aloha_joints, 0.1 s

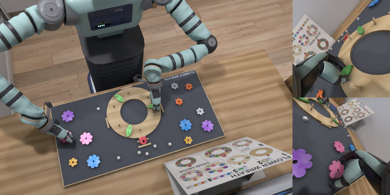R joints 76 87 -100 106 109 -19 -16, 474 -329 28, 0 0 -100, 74 67 0, 55, tips 13 6 104, 20 74 105, 5 73 105. L joints 56 46 -65 123 59 -107 117, 447 99 38, 0 0 -100, -100 2 0, 19, tips 14 -22 105, 20 -54 105, 5 -54 106. Torso joints 229. Base. Camera 848 -121 1128, -38 17 -91, 30 95 5
[0.986, 0.799, -1.139, 2.146, 1.029, -1.863, 2.034, 0.24, 0.014, -0.022, 0.105, 0.020, -0.054, 0.105, 0.005, -0.054, 0.106, 1.328, 1.517, -1.745, 1.845, 1.895, -0.329, -0.274, 0.69, 0.013, 0.006, 0.104, 0.020, 0.074, 0.105, 0.005, 0.073, 0.105, 0.229, 0.000, 0.000, 0.000]

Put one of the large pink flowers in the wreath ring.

[0.986, 0.799, -1.139, 2.146, 1.029, -1.863, 2.034, 0.27, 0.014, -0.022, 0.104, 0.020, -0.056, 0.105, 0.005, -0.056, 0.106, 1.328, 1.517, -1.745, 1.844, 1.896, -0.330, -0.274, 0.58, 0.013, 0.011, 0.104, 0.020, 0.069, 0.105, 0.005, 0.068, 0.105, 0.229, 0.000, 0.000, 0.000]
